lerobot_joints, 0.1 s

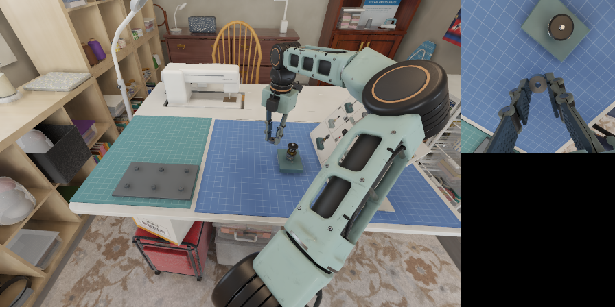R joints 91 51 73 84 -49 81 -119, 387 -409 151, 0 -1 -100, -97 -23 0, 25. Torso joints 231. Base. Camera -13 84 615, 60 -45 -66, -60 -80 0
{"j1.pos": 90.8, "j2.pos": 51.0, "j3.pos": 73.3, "j4.pos": 84.3, "j5.pos": -49.4, "j6.pos": 80.8, "j7.pos": -119.2, "grip.pos": 18, "t1.pos": 231.0, "forward.pos": 0.0, "left.pos": 0.0, "turn_left.pos": 0.0}

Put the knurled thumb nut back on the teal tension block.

{"j1.pos": 92.9, "j2.pos": 52.4, "j3.pos": 74.2, "j4.pos": 83.0, "j5.pos": -51.2, "j6.pos": 82.0, "j7.pos": -130.1, "grip.pos": 14, "t1.pos": 231.0, "forward.pos": -0.1, "left.pos": -0.2, "turn_left.pos": 0.0}
